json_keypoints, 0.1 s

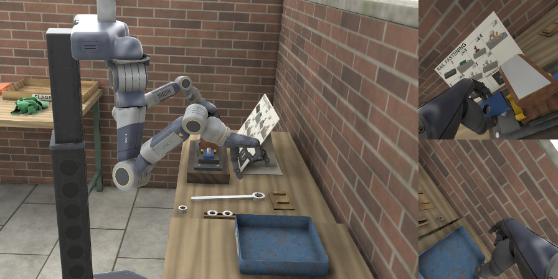R 423 -436 291, 34 -23 -91, 94 4 34, 53, tips 15 0 124, 15 93 126, 6 43 74, -10 41 66, -21 39 60. L 499 325 159, 6 2 -100, -98 16 -6, 38, tips 15 -19 124, 24 -73 125, 6 -73 125, -10 -42 56, -22 -41 51. Base. Camera -32 -1515 820, 26 90 -36, 96 -26 5
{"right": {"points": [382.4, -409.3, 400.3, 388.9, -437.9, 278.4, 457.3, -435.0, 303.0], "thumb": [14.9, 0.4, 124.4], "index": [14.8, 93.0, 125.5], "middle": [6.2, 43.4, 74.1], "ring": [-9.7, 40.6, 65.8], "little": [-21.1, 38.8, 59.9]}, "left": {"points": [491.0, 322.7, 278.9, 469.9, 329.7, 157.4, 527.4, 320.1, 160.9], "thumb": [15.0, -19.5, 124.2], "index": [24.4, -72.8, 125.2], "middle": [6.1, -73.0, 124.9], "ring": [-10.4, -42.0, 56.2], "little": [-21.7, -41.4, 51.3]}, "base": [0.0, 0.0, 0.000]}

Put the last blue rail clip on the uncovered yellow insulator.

{"right": {"points": [382.1, -409.3, 400.5, 388.3, -438.0, 278.5, 457.2, -435.0, 303.3], "thumb": [14.9, 0.2, 124.4], "middle": [6.2, 43.3, 73.8], "ring": [-9.8, 40.7, 65.6], "little": [-21.3, 39.2, 59.5]}, "left": {"points": [495.9, 315.4, 272.5, 476.9, 319.9, 152.1, 519.9, 310.5, 153.0], "thumb": [19.0, -59.9, 109.1], "index": [21.9, -51.8, 119.1], "middle": [5.4, -53.0, 117.7], "ring": [-10.6, -42.2, 55.8], "little": [-21.3, -41.4, 51.4]}}
